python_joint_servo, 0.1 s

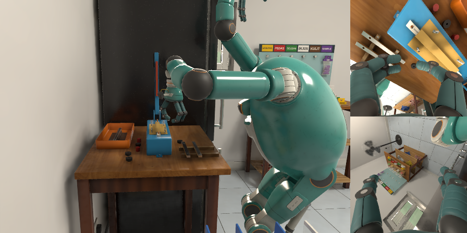R joints 160 -4 41 79 2 115 26, 120 -243 624, -49 -50 -71, 70 26 -66, 126, tips 0 -75 146, 12 74 147, -12 74 147. L joints 102 62 -58 113 -88 99 36, 471 141 121, 5 0 -100, 79 -62 4, 28, tips 0 23 129, 12 -22 130, -12 -22 131. Torso joints 393. Base. Camera 307 1211 381, 13 -97 -21, -99 -14 1
right.servo_j([2.789, -0.073, 0.724, 1.380, 0.040, 2.007, 0.448])
right.gripper.move(0.126)
right.move_thumb(0.000, -0.075, 0.146)
right.move_index(0.012, 0.074, 0.147)
right.move_middle(-0.012, 0.074, 0.147)
left.servo_j([1.780, 1.079, -1.019, 1.972, -1.531, 1.722, 0.631])
left.gripper.move(0.028)
left.move_thumb(0.000, 0.023, 0.129)
left.move_index(0.012, -0.022, 0.130)
left.move_middle(-0.012, -0.022, 0.131)
torso.move(0.393)
base.move(0.000, 0.000, 0.000)

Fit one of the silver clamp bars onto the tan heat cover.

left.servo_j([1.734, 1.209, -0.995, 2.154, -1.515, 1.693, 0.218])
